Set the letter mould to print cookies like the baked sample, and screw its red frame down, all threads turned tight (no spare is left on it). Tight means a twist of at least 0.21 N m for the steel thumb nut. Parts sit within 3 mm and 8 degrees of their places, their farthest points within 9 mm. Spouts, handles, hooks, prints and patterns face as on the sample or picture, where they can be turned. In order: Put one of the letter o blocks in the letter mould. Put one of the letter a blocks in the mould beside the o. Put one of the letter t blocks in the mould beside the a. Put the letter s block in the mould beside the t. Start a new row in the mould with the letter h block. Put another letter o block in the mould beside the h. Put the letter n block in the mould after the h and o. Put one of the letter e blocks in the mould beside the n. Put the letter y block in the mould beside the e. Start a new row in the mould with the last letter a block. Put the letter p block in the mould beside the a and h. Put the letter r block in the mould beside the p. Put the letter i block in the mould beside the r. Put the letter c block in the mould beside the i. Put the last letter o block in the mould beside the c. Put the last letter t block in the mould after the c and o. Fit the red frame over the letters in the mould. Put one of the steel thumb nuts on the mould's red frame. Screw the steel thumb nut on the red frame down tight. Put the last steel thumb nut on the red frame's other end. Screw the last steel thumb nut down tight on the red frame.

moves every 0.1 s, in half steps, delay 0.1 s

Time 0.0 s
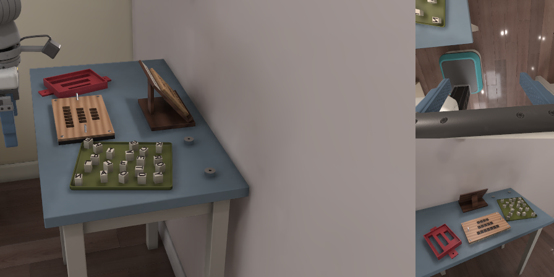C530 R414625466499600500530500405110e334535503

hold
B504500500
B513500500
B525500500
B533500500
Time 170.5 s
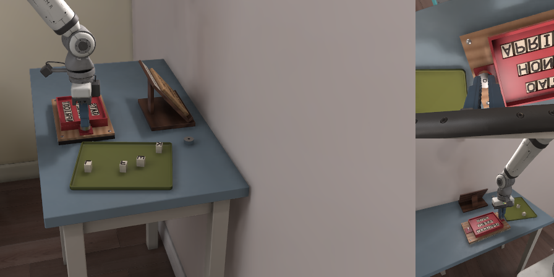C530 R424675566500600500492500600010e373543539

R500516500500622500500
R500516500500624500500
R500516500500624500500
R500516500500624500500
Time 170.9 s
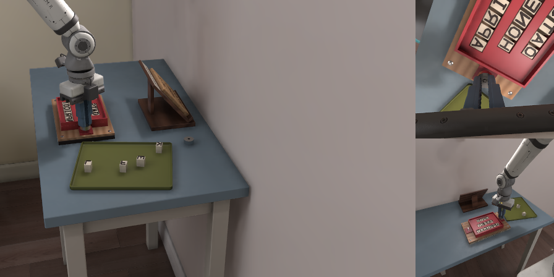C530 R424675566500600500569500572010e373543539

R500516500500624500500
R500516500500624500500
R500516500500624500500
R500516500500624500500
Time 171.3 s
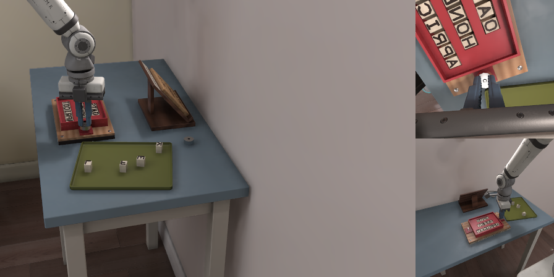C530 R424675566500600500600500492010e373543539

R500516500500624500500
R500516500500624500500
R500516500500624500500
R500516500500624500500
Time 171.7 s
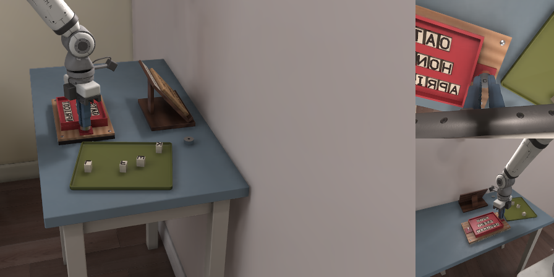C530 R424675566500600500556500417010e373543539

R501516498500624500500
R501516498500624500500
R501516498500624500500
R501516498500624500500
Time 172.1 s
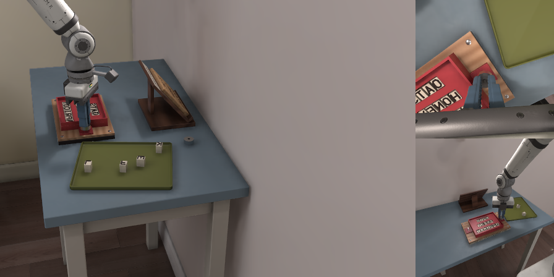C530 R424675566500600500482500402010e373543539

R501516498500624500500
R501516498500624500500
R501516498500624500500
R501516498500624500500
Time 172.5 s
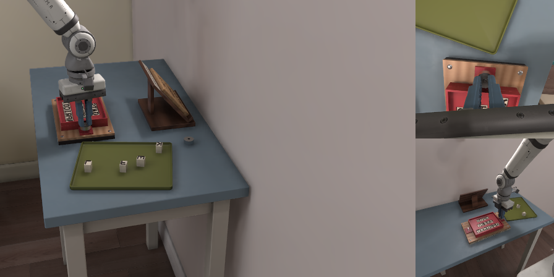C530 R424675566500600500407500463010e373543539

R500516500500624500500
R500516500500620500500
R500510500500600500500
R500506500500572500500
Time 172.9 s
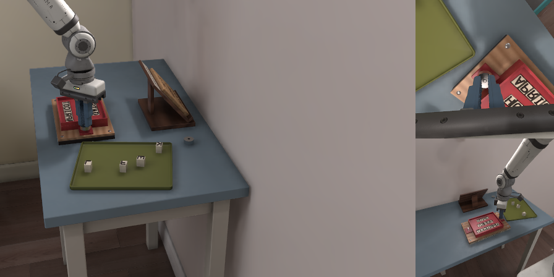C530 R424675566500600500412500548010e373543539

R500500500500518500500
R500496500500462500500
R500496500500418500500
R498498499500392500500
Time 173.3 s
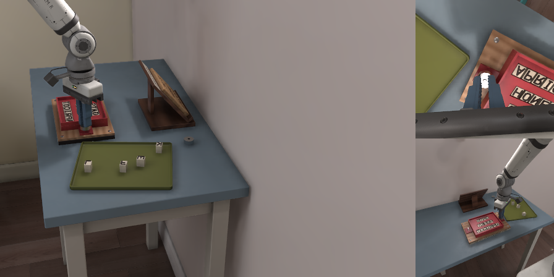C530 R424675566499600499421500561010e373543539

R500500500500382500500
R500500500500380500500
R500500500500378500500
R500500500500378500500
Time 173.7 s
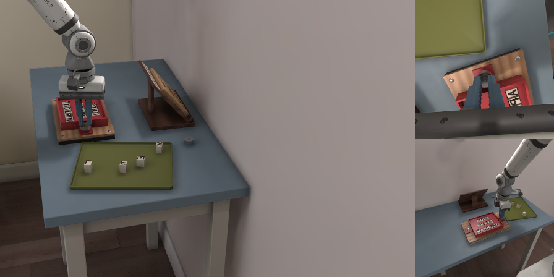C530 R424675566500600499402500482010e373543539

R500500500500380500500
R500500500500380500500
R500500500500378500500
R500500500500378500500
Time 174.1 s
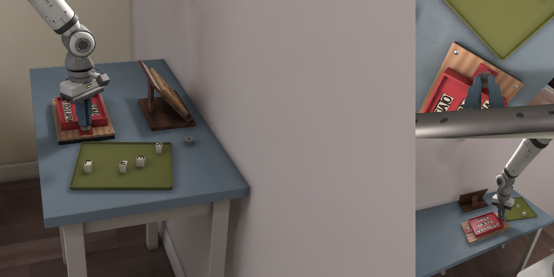C530 R424675566500600499452499412010e373543539

R500500500500380500500
R498500499500380500500
R500500500500378500500
R500500500500378500500
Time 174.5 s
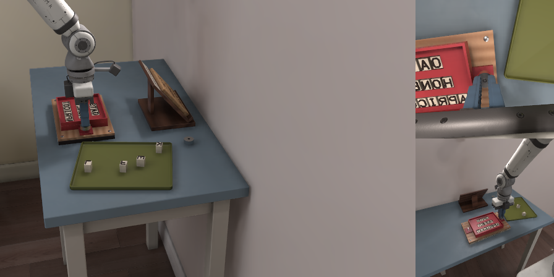C530 R424675566500600500538500408010e373543538

R500500500498380499500
R500500500498380499500
R500500500500378500500
R500500500500378500500
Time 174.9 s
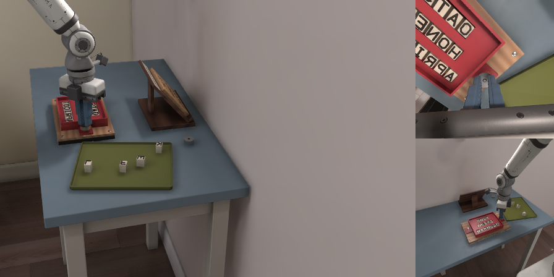C530 R424675566500600499596500472010e373543539

R500500500500380500500
R498500499500380500500
R500500500500380500500
R500500500500378500500
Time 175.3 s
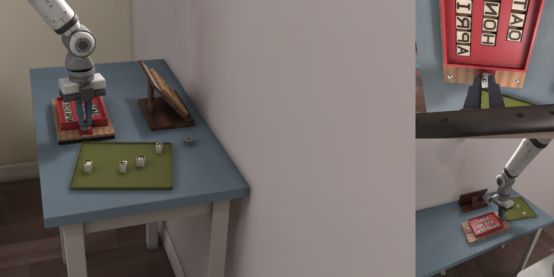C530 R424675566500600500588500547010e373543539

R500500500500378500500
R500500500500382500500
R501504498500402500500
R500506500500426500500
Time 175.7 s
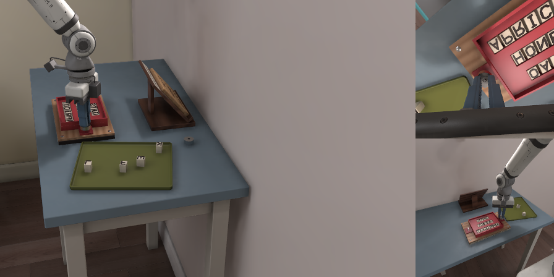C530 R424675566499600500508501600010e373543539

R500504500500460500500
R500502500500486500500
hold
hold
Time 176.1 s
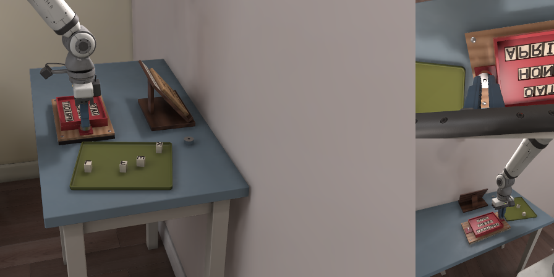C530 R424675566500600499473500596010e373543539

R500510500500528500500
R500516500500560500500
R500516500500590500500
R500516500500610500500
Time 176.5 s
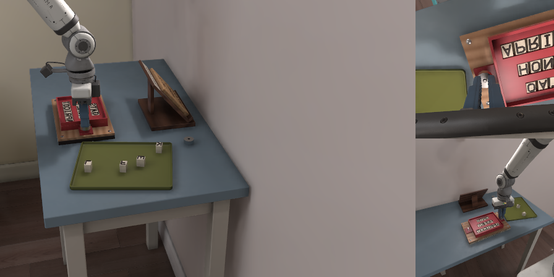C530 R424675566500600500492500600010e373543539

R500516500500622500500
R500516500500624500500
R500516500500624500500
R500516500500624500500
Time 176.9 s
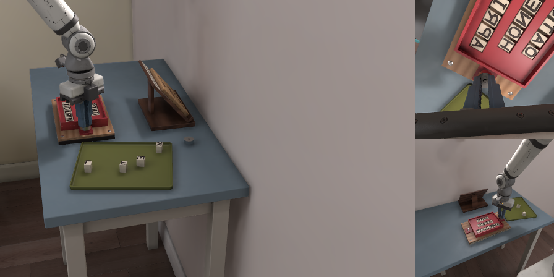C530 R424675566500600500569501573010e373543539

R500516500500624500500
R500516500500624500500
R500516500500624500500
R502516501500624500500
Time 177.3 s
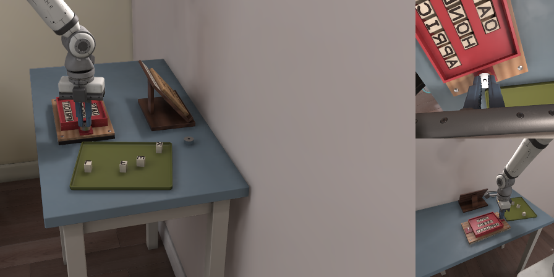C530 R424675566500600500600500492010e373543539

R502516501500624500500
R502516501500624500500
R502516501500624500500
R502516501500624500500
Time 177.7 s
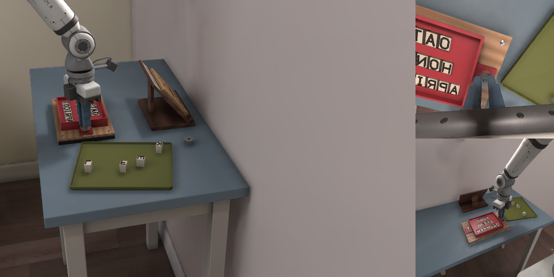C530 R424675566500600500556500417010e373543539

R501516498500624500500
R501516498500624500500
R501516498500624500500
R501516498500624500500
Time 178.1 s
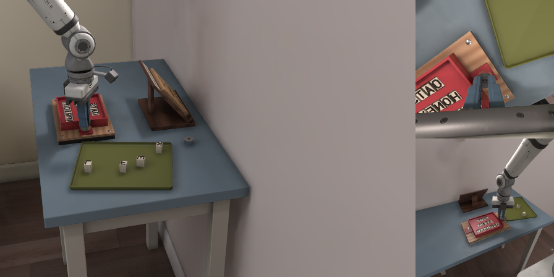C530 R424675566500600500471500404010e373543539

R501516498500624500500
R501516498500624500500
R501516498500624500500
R501516498500624500500
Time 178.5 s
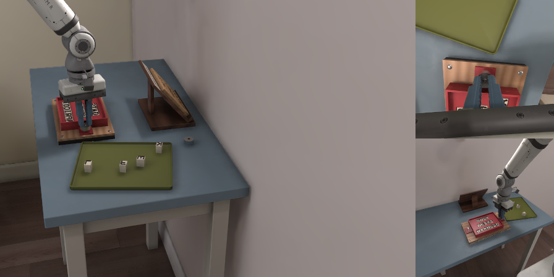C530 R424675566500600500412500452010e373543539

R501516498500624500500
R498516499500620500500
R498510499500600500500
R498506499500572500500
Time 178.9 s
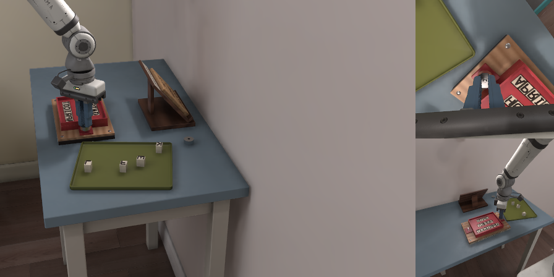C530 R424675566500600500412500548010e374543539

R498500499500518500500
R498496499500462500500
R500496500500418500500
R500498500500392500500
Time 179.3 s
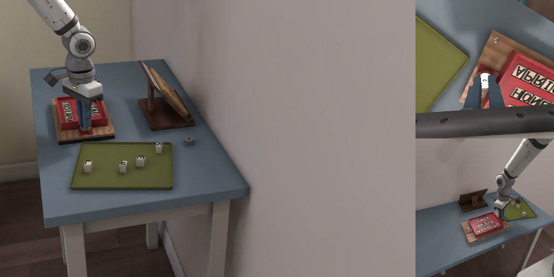C530 R424675566500600500421500561010e373543539

R500500500500382500500
R500500500500380500500
R500500500500378500500
R500500500500378500500
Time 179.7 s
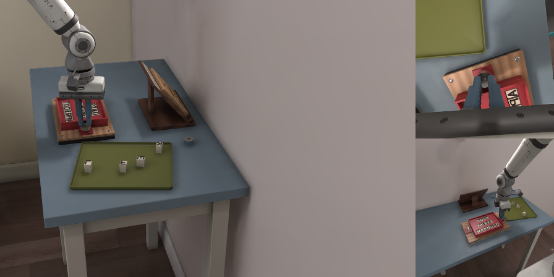C530 R424675566500600499402500482010e373543539

R500500500500380500500
R500500500500380500500
R500500500500378500500
R500500500500378500500
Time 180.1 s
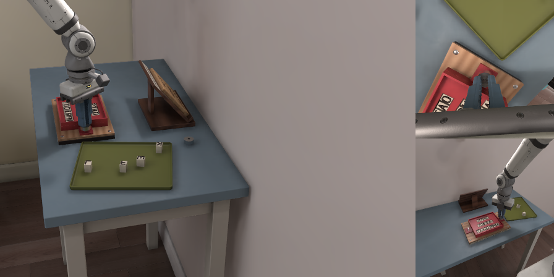C530 R424675566500600500442499418010e373543539

R500500500500380500500
R500500500500380500500
R500500500500378500500
R500500500500378500500
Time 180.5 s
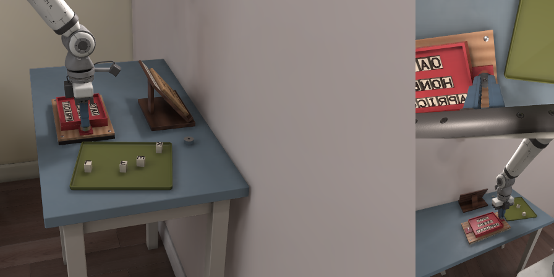C530 R424675566500600500528500404010e373543539

R500500500498380499500
R500500500498380499500
R500500500500378500500
R500500500500378500500
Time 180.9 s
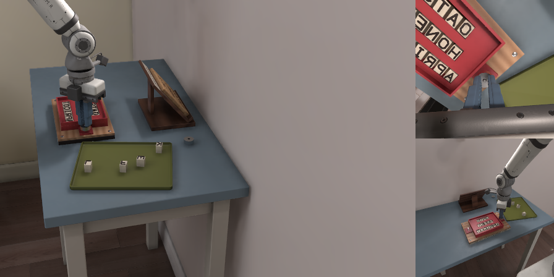C530 R424675566500600499596500472010e373543539

R500500500500380500500
R498500499500380500500
R501500498500380500500
R500500500500378500500
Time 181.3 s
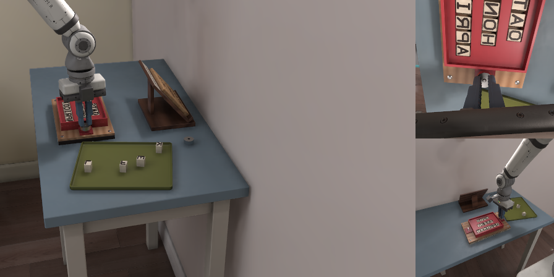C530 R424675566500600499582501557010e373543539

R500500500500378500500
R500500500500384500500
R500504500500402500500
R500506500500426500500
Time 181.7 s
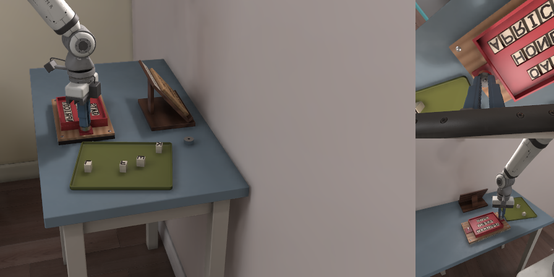C530 R424675566500600499518501598010e373543539

R500504500500458500500
hold
hold
hold
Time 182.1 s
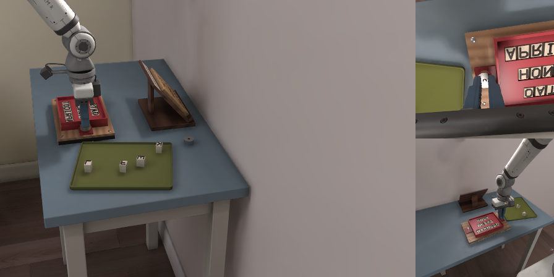C530 R424675566500600499473500596010e373543539

R500510500500528500500
R500516500500560500500
R500516500500590500500
R500516500500610500500
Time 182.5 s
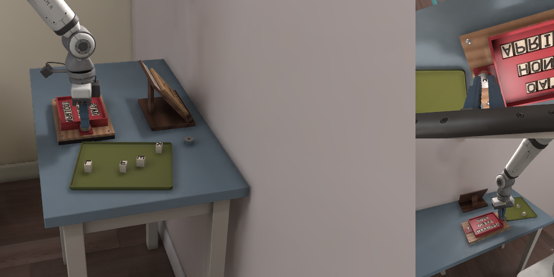C530 R424675566500600500493500600010e374543539

R500516500500620500500
R500516500500624500500
R500516500500624500500
R500516500500624500500
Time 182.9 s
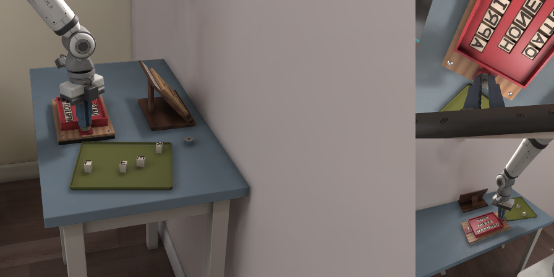C530 R424675566500600499569501573010e374543539

R500516500500624500500
R500516500500624500500
R500516500500624500500
R500516500500624500500
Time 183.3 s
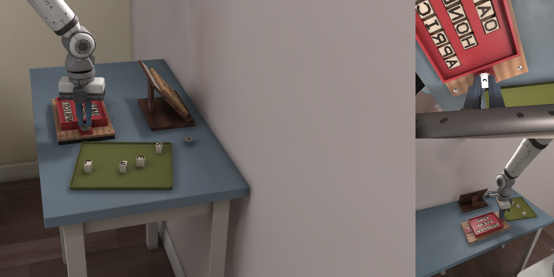C530 R424675566500600499600500492010e374544539

R500516500500624500500
R500516500500624500500
R500516500500624500500
R500516500500624500500
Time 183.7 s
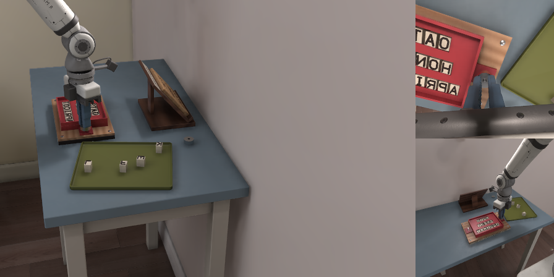C530 R424676566500600500556500417010e374543539

R500516500500624500500
R500516500500624500500
R500516500500624500500
R501516498500624500500
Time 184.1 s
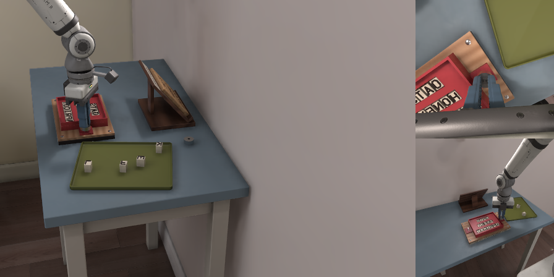C530 R424676566500600500471499404010e373543539

R501516498500624500500
R501516498500624500500
R501516498500624500500
R501516498500624500500
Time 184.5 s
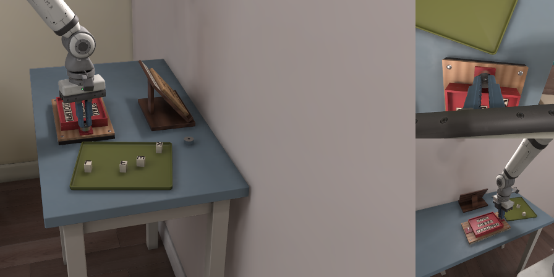C530 R424676566500600500407500462010e374544539

R501516498500624500500
R501516498500620500500
R501510498500602500500
R501506498500572500500
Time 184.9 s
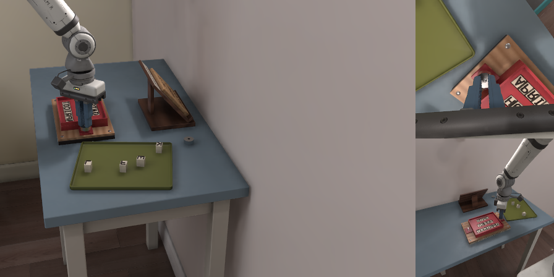C530 R424676566500600500408500538010e374544539

R500500500500516500500
R500496500500462500500
R500496500500418500500
R498498499500392500500
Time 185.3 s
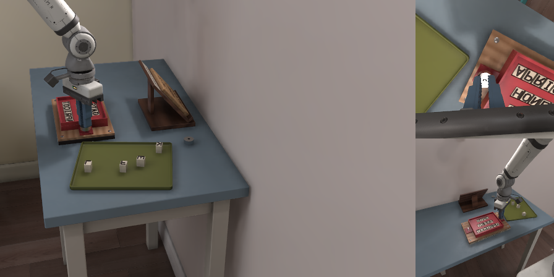C530 R424675566499600500420500561010e373543539

R500500500500382500500
R500500500500380500500
R500500500500380500500
R500500500500378500500
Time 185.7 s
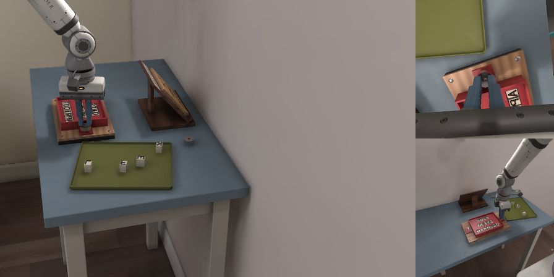C530 R424675566499600499400499493010e373543539

R500500500500378500500
R500500500500380500500
R500500500500380500500
R500500500500378500500
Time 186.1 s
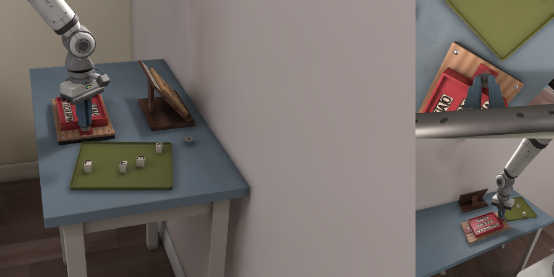C530 R424675566500600499452499412010e373543539

R500500500500378500500
R500500500500380500500
R499500497500380500500
R499500497500380500500
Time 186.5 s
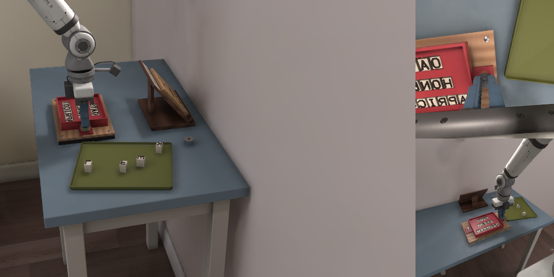C530 R424675566500600500538500408010e373543539

R500500500500378500500
R500500500500378500500
R500500500498380499500
R500500500498380499500
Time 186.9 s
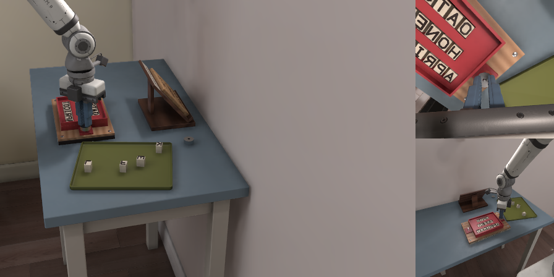C530 R424675566499600500596501472010e373543539

R499500502500378500500
R500500500500378500500
R501500498500380500500
R500500500500380500500
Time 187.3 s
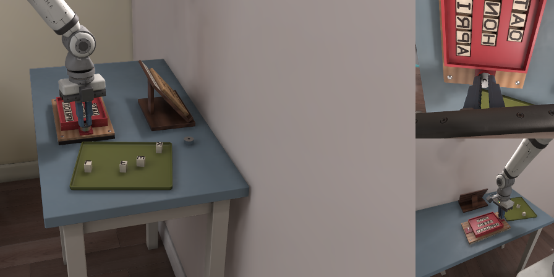C530 R424675566500600499588501548010e373543539

R500500500500380500500
R500500500500382500500
R500504500500400500500
R500506500500426500500
